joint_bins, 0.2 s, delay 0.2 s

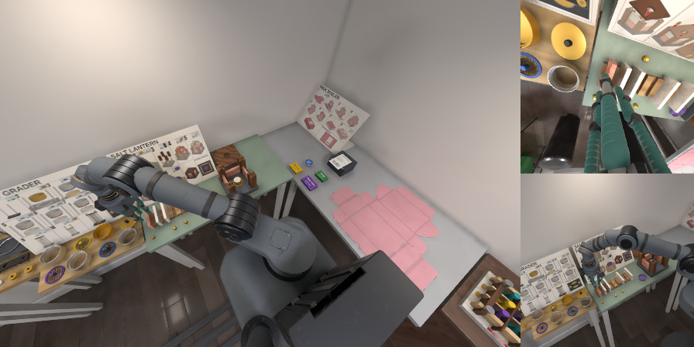R joints -34 -10 66 56 -20 69 -34, 552 424 90, 1 -1 -100, 85 -52 1, 33. Torso joints 875. Base. Camera 2 132 839, 50 -31 -81, -52 -85 0

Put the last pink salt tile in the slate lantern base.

128 128 128 128 128 128 128 65 128 128 128 128
